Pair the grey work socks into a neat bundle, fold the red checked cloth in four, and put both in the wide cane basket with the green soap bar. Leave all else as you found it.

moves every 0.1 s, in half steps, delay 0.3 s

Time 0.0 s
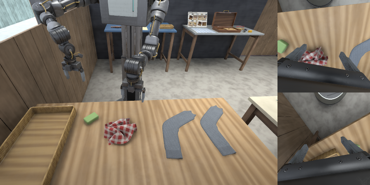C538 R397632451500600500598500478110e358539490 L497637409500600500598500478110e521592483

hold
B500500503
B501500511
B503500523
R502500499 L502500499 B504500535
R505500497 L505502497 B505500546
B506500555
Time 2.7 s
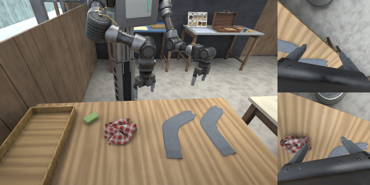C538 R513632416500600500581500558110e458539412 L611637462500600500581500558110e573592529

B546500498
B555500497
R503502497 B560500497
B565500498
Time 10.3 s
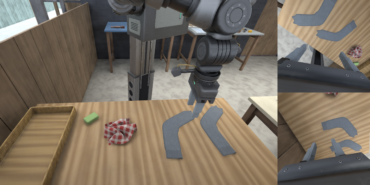C538 R553588341500600503503497600050e497497349 L595589414495600497416494445110e645489443

Le498500499
hold
hold
hold
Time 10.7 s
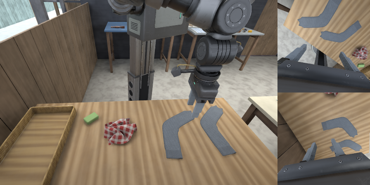C538 R553589341500600503503497600050e497497349 L597589416498600498415497447110e644488443

R500504500e500506500 L500504500e498506499
R500514500e500516500 L500514500e498514499
R499526502e500526500 L500526500e498526499
R500536500e500536500 L500536500e498536499
R500546500e500544500 L500546500e499546498
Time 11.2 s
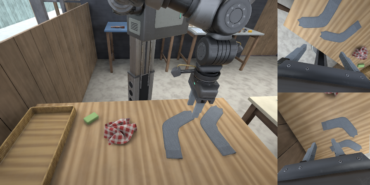C538 R553590341500600502503498600050e497498349 L597590416497600498415497447110e644489443

R500554500e501552498 L500554500e499554496
R500548500e500548500 L500550500e499550496
R500544500e500544500 L500544500e499544498
R500536500e500538500 L500536500e498538499
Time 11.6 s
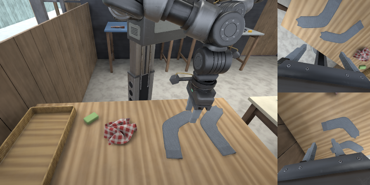C538 R553600341500600503503497600050e497506348 L597600415497600498415497447110e644497443

R499538502e500538500 L499538502e498538499
R499536502e500538500 L499538502e498540499
R500538500e500538500 L499538502e498540499
R500540500e500540500 L500538500e498540499
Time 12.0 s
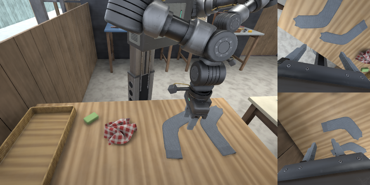C538 R553607341500600502503497600050e497515348 L597607415497600498415497447110e644506442

R500540500e500540500 L500540500e498540499
R499540502e500540500 L500540500e498542499
R500540500e500540500 L500540500e498542499
R500538500e500540500 L500538500e500540500
